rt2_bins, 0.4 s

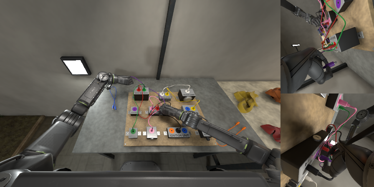R 481 -163 73, 93 12 -36, -13 99 -1, 1, tips 14 30 90, 16 48 91, 5 38 52, -9 36 47, -18 36 42. L 658 72 146, 78 -44 -45, 49 87 -1, 1, tips 15 -29 90, 16 -48 91, 6 -38 53, -9 -35 47, -18 -35 43. Base. Head 0 50. Camera 131 -1 622, 64 0 -77, 0 -100 0

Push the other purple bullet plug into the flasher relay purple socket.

0 129 130 125 131 124 109 255 128 128 128 128 128 128 128 128 128 128 128 128 128 128 128 128 128 128 128 128 128 255 128 128 128 128 128 128 128 128 128 128 128 128 128 128 128 128 128 128 128 128
